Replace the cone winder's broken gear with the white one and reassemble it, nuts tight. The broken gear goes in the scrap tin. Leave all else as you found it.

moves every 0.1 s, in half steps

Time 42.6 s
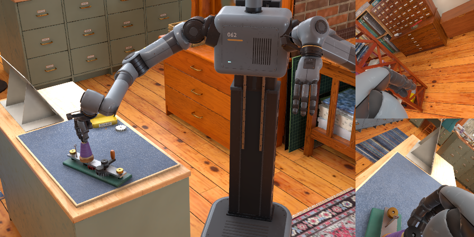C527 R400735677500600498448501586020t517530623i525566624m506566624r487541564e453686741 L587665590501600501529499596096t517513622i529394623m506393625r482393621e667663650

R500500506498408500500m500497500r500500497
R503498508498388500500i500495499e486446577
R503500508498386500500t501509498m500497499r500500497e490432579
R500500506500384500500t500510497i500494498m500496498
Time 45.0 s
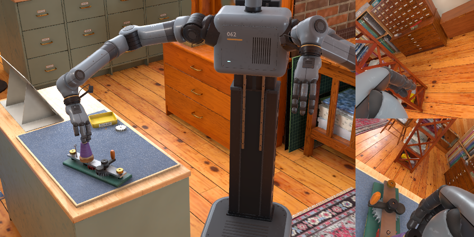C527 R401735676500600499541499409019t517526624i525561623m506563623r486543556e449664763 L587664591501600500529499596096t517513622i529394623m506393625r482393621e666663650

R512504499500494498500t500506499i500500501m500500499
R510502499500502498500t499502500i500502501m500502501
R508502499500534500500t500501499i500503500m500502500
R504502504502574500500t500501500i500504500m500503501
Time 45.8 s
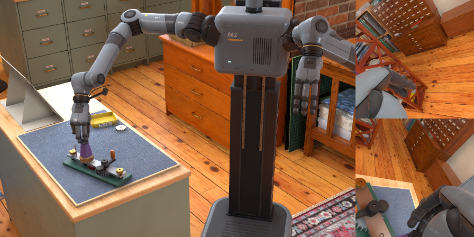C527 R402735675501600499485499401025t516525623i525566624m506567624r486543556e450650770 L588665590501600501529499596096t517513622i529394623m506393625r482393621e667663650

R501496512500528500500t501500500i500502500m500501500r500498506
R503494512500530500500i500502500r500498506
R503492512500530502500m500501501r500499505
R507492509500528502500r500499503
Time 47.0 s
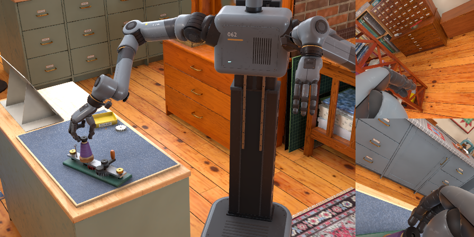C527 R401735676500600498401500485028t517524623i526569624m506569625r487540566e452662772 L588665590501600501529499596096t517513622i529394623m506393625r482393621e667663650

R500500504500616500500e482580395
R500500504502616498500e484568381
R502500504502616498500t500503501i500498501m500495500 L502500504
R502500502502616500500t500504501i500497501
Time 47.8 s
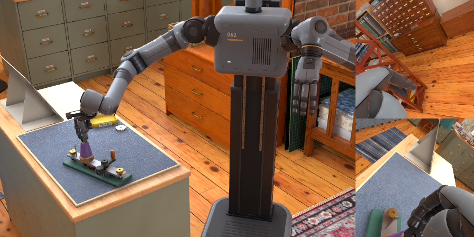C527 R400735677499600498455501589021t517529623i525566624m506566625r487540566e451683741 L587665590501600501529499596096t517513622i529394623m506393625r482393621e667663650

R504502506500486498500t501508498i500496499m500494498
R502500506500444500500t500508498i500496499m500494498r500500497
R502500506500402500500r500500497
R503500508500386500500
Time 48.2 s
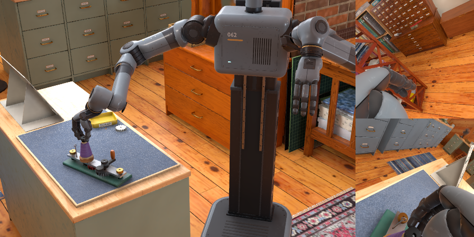C527 R400735676499600499416500555020t517529623i525565624m506566625r487540562e450678751 L587665590501600501529499596096t517513622i529394623m506393625r482393621e667663650

R503500508500384500500t500509498i500496499m500493498r500500497e492428571
R503500508500386500500t500511497i500495499r500500497e499426566
R503500508498386500500
R505500508498384498500m500493497r500501498
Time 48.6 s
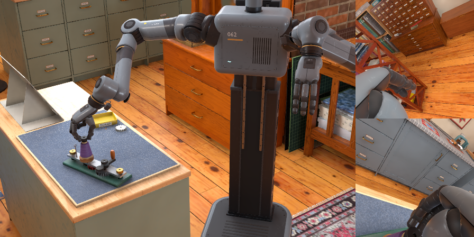C527 R401735676500600500405500470019t517530623i525565624m506565625r487540559e451660770 L587665590501600501529499596096t517513622i529394623m506393625r482393621e667663650

R505500510498392498500r500501498
R505500508498414500500m500492497
R505500508498432500500
R507498509498442498500r500501499e481416443
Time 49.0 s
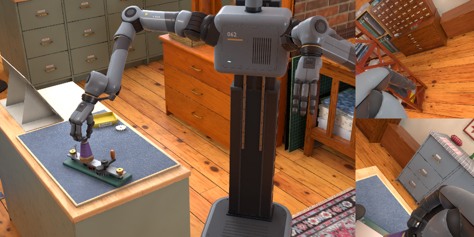C527 R402735676500600499437499423019t517530623i525565624m506566625r487541557e452647774 L587665591501600501529499596096t517513622i529394623m506393625r482393621e667663650

R507496509498448498500e482406423
R507496509500462498500e486432427
R507496509500474498500e488474451
R509496507500476498500r500501500e489494465
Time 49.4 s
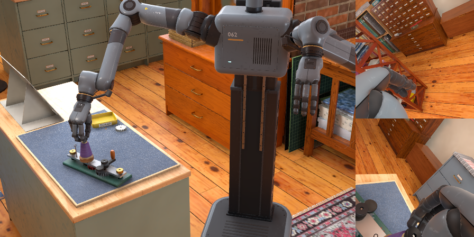C527 R402735676501600498465498406019t517529623i525564624m506565625r486542556e450637767 L588665590501600501529499596096t517513622i529394623m506393625r482393621e667663650

R513496507500476498500t499510497m500493498e490502471
R513498507502478500500t499512497e491518483
R510500505502478500500e494534494
R510500505500478500500t500512497
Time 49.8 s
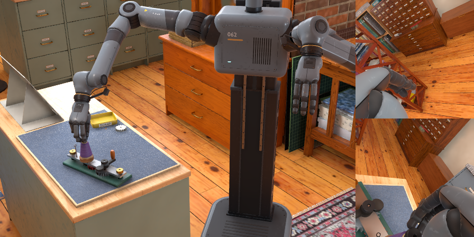C527 R402735676500600498480498402019t516528623i525563624m506565625r486543556e449641767 L588665590501600501529499596096t517513622i529394623m506393625r482393621e667663650

R510502505500478498500
R510504505500478498500
R510504503500476498500
R508504503502462500500
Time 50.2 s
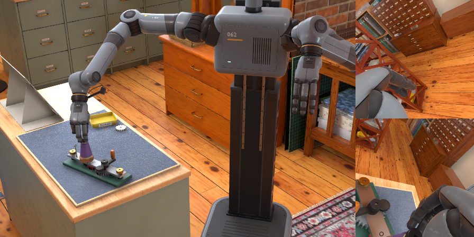C527 R402735676501600498495498400019t516528623i525562624m506565625r486543556e450650770 L587664591501600501529499596096t517513622i529394623m506393625r482393621e666663650

R508506499502432500500
R510506497500416500500
R512506495498442498500
Rt501510498i500501500m500497499
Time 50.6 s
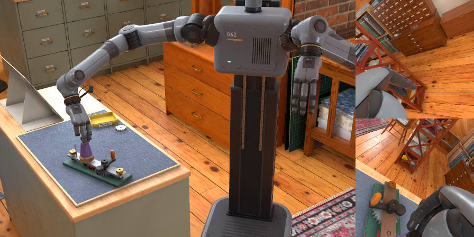C527 R401735676500600498542498409019t517525624i525560623m506561624r486543556e448663763 L587664591501600500529499596096t517513622i529394623m506393625r482393621e666663650

Rt500504499i500501500m500501500 L506504500
R508502499502510500500t499501500m500503501
R506502502502546500500t499501499i500502500 L508504497
R502500506502580500500t500501499i500503500m500504500
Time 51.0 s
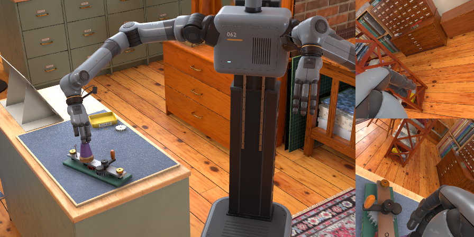C527 R402735675501600499520499402025t515521624i525562623m506564625r486543556e449661765 L588665590501600501529499596096t517513622i529394623m506393625r482393621e667663650

R503498510500574500500i500503500m500503500 L502502502
R505496510498546500500
R503496510500528500500
R501498512500524500500
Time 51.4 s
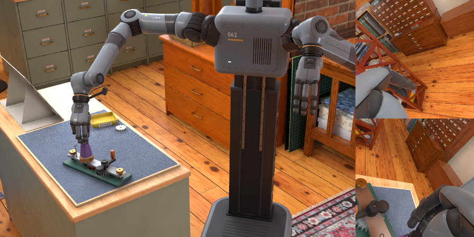C527 R402735675501600499487499401026t516523623i525565623m506567624r486543556e450650770 L588665590501600501529499596096t517513622i529394623m506393625r482393621e667663650

R501496512500524502500t500501501i500502501m500502500r500498504 L500500502
R505496510500522502500t501501501i500503501r500497506
R507494509500522500500r500498506
R503492512500522500500i500502500r500499505 L504502504
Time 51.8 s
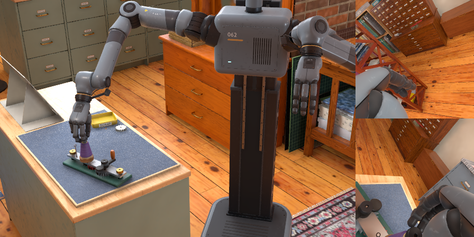C527 R402735676501600499470499405027t517524624i525567624m506569624r487540562e450641768 L587665590501600501529499596096t517513622i529394623m506393625r482393621e666663650

R503492508500522502500 L504502504
R508494505498522502500i500501500r500500502e495460458
R516496505498530498500e495500486
R516500505500544498500r500500501e497546512
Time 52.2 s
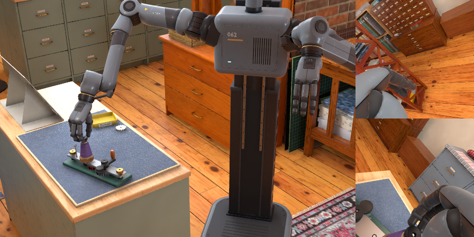C527 R402735676501600499450500414027t517524624i525568624m506568624r487540565e450638768 L587665590501600501529499596096t517513622i529394623m506393625r482393621e666663650

R506498504500558500500e500574520
R504498504498564500500r500500501
R504500502498578500500
R502500502500600500500e484570455
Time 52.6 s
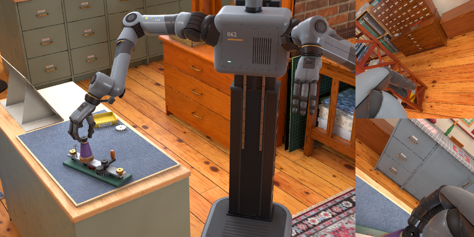C527 R401735677501600498411500454028t517524624i526569624m506569624r487540566e452654775 L587665591501600501529499596096t517513622i529394623m506393625r482393621e666663650

R502498500500612500500
R500498502500616500500e479576409
R502500502502616500500r500500501
R502500502502616500500
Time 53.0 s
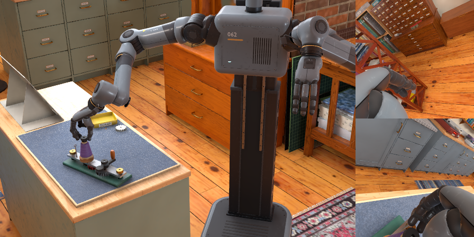C527 R400734677499600497408500540028t517524624i526569624m506569624r487540566e449668761 L587665590501600501529499596096t517513622i529394623m506393625r482393621e667663650

R504502502502616498500e504586371
R504502504502614498500
R506500502502580498500
R508502501502534498500
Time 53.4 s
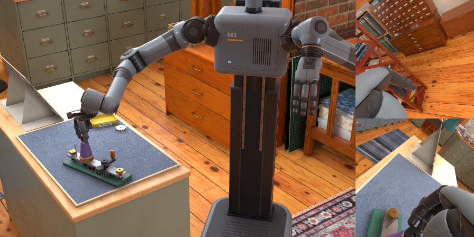C527 R400734676499600498454501589028t517524624i526569624m506569624r487540567e451682742 L587665590501600501529499596096t517513622i529394623m506393625r482393621e667663650

hold
hold
hold
hold
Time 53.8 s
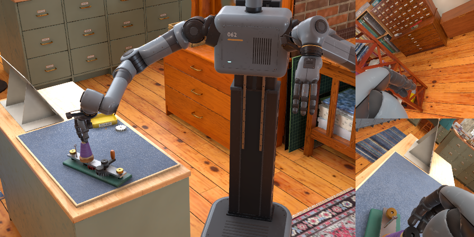C527 R400734677499600498455501589028t517524624i526569624m506569624r487540567e451683741 L587665590501600501529499596096t517513622i529394623m506393625r482393621e666663650

R502504504
R500504506
hold
hold
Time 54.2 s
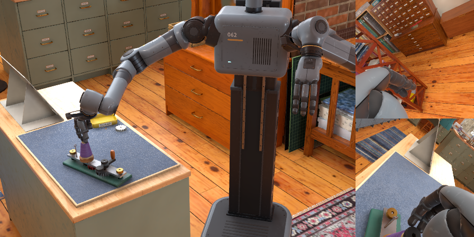C527 R400735677499600498455501589028t517524624i526569624m506569624r487540567e451683741 L587665590501600501529499596096t517513622i529394623m506393625r482393621e666663650

hold
hold
Rt500505500i500497500m500496500
Ri500496500m500495500
hold
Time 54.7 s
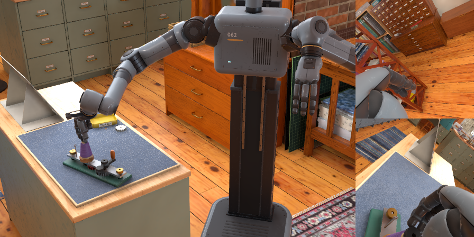C527 R400735677499600498455501589023t517527624i525567624m506566625r487540567e451683741 L587665590501600501529499596096t517513622i529394623m506393625r482393621e666663650

Rt500503499i500501500m500500499
Rt501508498i500499500m500498499r500500498
Rt501513496i500496499m500496498r500500497
R502500506500486500500t501513496m500495498
R500500506500442500500t501513497i500494499m500493498r500500497
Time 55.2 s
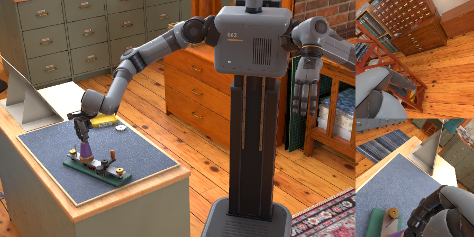C527 R400735677500600499446501584019t517530623i525566624m506566624r487540564e451682742 L587665590501600501529499596096t517513622i529394623m506393625r482393621e667663650

R501498508498402500500r500500497e485452561
R501498508498388500500e486432575
R501498508498384500500r500500497e494428573
R501498508498382500500i500496498m500496498
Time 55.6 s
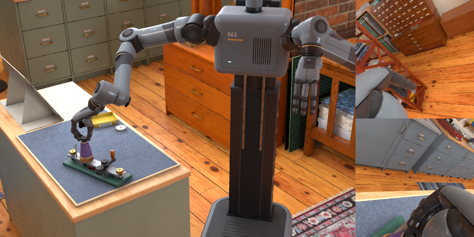C527 R400735676500600499401500514019t517529624i525565625m506564624r487540560e449667761 L587665590501600501529499596096t517513622i529394623m506393625r482393621e667663650

R501498510498384500500t500511497i500497499r500500497
R503498510498384500500t500510497m500497499r500501497
R505498510498390500500t500512497i500496499m500496499
R505498508496410500500i500495498m500495498
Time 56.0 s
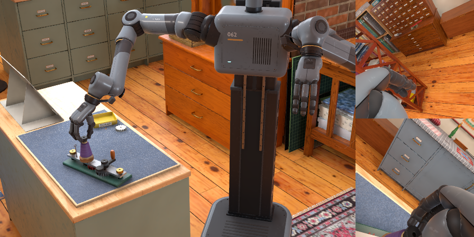C527 R401735676500600500424500436019t518531623i525566625m506565624r487541557e452652774 L587665590501600501529499596096t517513622i529394623m506393625r482393621e666663650

R505498508496428500500i500494498m500493498r500501499e485432459
R507496507498436500500r500502499e480404429
R507494507500448500500e484416421
R507494507500464498500e489452439
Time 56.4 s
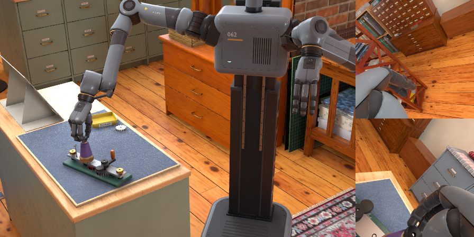C527 R402735676500600499458499409018t518530624i525566624m506565624r486543556e450637767 L587665590501600501529499596096t517513622i529394623m506393625r482393621e667663650

R509496507500474498500e491486463
R511496507500476498500e489498467
R513496507500476498500e490504473
R513498507500478500500t499512496m500495498e491522487
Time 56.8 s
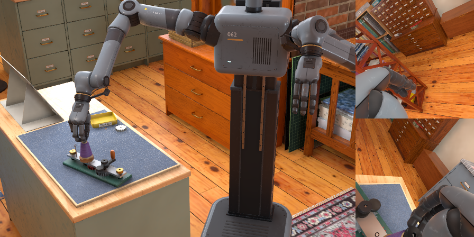C527 R401735676501600498474498403018t518530624i525565624m506564624r486543556e449638766 L587664591501600500529499596096t517513622i529394623m506393625r482393621e666663650

R512500505500478500500e491536493
R512500505502476500500
R512502505502476498500
R512504503500478498500
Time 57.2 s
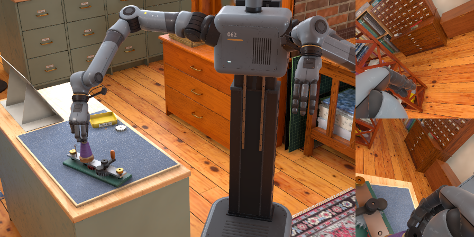C527 R401735676501600499490499401019t515529623i525564624m506564624r486543556e449645768 L587665591501600501529499596096t517513622i529394623m506393625r482393621e666663650

R512504501500476498500 L504502502
R510504501500450500500i500498500 L506502502
R510506499500418500500e487598441
R514506495500424498500e486578427
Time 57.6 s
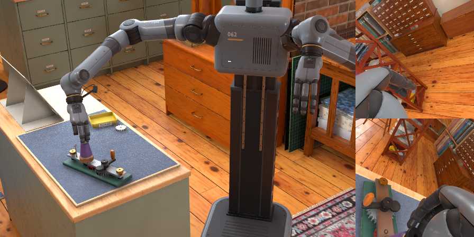C527 R401735676500600498532499405019t515527623i525563624m506563624r486543556e449659766 L587664591501600500529499596096t517513622i529394623m506393625r482393621e667663650

R514506495500460498500e490544445
R512504497500488498500t503515496i500498499m500498499e500540470
R512502497m500499500e508562477
Re514582475
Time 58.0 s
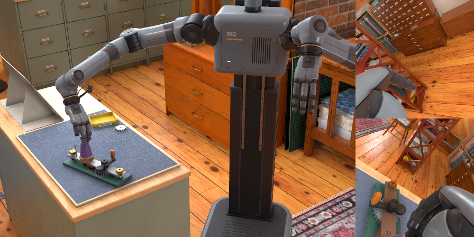C527 R401735676501600498542498409019t516526623i525562623m506563623r486543556e449667762 L587664591501600500529499596096t517513622i529394623m506393625r482393621e667663650

R513504493i500499500e520586468
Re521584458
R511502491e524580450
R511502493e525576440 L506506496
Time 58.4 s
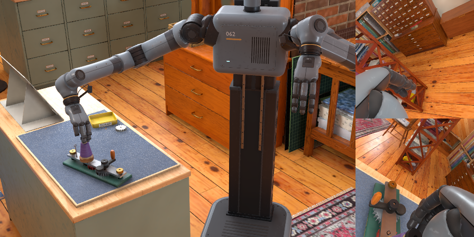C527 R401735677501600498542498409019t516526623i525562623m506563624r486543556e455684760 L587664591501600500529499596096t517513622i529394623m506393625r482393621e667663650

R513502491e527570432
R513502489e528562424 L508506495
Re528552418
Rt502512498e524538418
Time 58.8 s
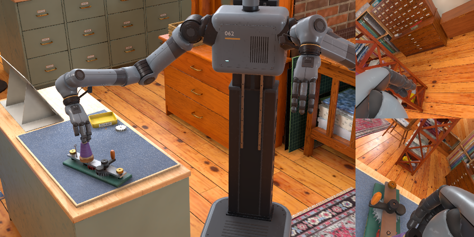C527 R401735677501600497542497409019t516526623i525562623m506563624r486543556e463698749 L587664591501600500529499596096t517513622i529394623m506393625r482393621e667664651

Rt501504500i500499500m500499500
R513502489502508500500t500499500i500501500m500501500
R513502491504550500500i500502500m500502500
R509502493504594500500t500501499i500503500m500503500
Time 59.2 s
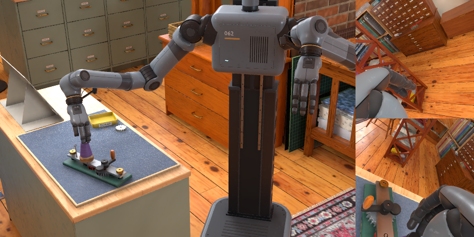C527 R402735676501600499518499402027t515520624i525563623m506564624r486543556e468704746 L587665590501600501529499596096t517513622i529394623m506393625r482393621e667664651

R506498498502614502500t501503499i500503500m500503500
R500494502500618502500m500502500
R494494506500618502500t501504499e566542469
R489498515500620502500t501502500m500501500r500499501 L495498510
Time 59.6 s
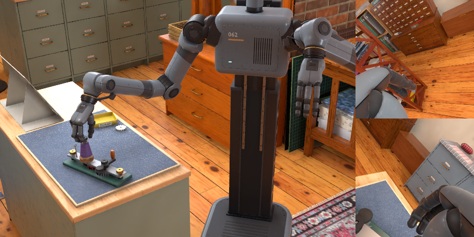C527 R402734675500600499436500423026t516523623i525565623m506566624r486543556e484715747 L589666589501600501529499596096t517513622i529394623m506393625r482393621e667663651

R489500517500620502500i500502501m500502501r500499505
R491500513500618502500t501501501i500503501m500502501
R496498506502618502500t500501500m500501500r500499505
R504494500502618502500r500498504e496488400
